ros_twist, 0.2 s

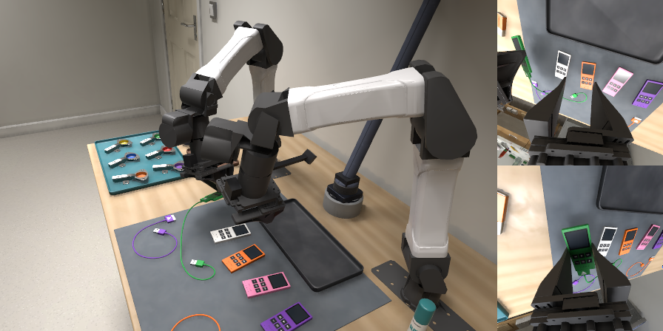R 288 -126 66, -3 33 -94, -28 90 32, 39. L 282 58 124, -1 -29 -96, 2 96 -29, 48. Camera 581 539 561, -41 -76 -51, -89 46 2

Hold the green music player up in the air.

right_twist: {linear: {x: 0.002, y: 0.039, z: 0.070}, angular: {x: 0.69, y: 0.11, z: -0.14}}
right_gripper: {position: 0.029}
left_twist: {linear: {x: 0.026, y: -0.036, z: 0.028}, angular: {x: -0.72, y: 0.04, z: -0.02}}
left_gripper: {position: 0.048}
